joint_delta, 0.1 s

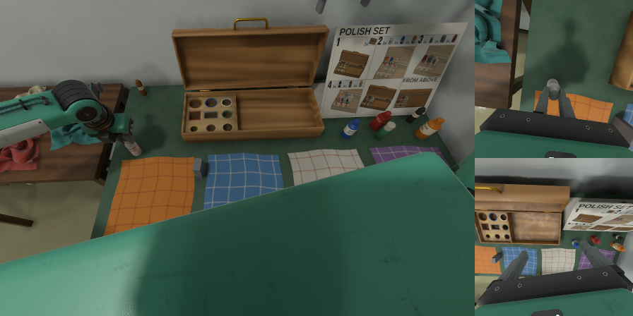R joints -35 131 34 93 123 -81 25, 585 -405 1155, 0 0 -100, 0 -100 0, 110. L joints 82 52 -99 113 71 -72 53, 549 232 866, 16 -3 -99, -20 -98 0, 20. Torso joints 638. Base. Head -15 62. Camera 117 -17 1410, 45 -12 -88, -26 -97 0

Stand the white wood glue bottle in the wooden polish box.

R501500500500501498500500 L531504494510524490500480 T499
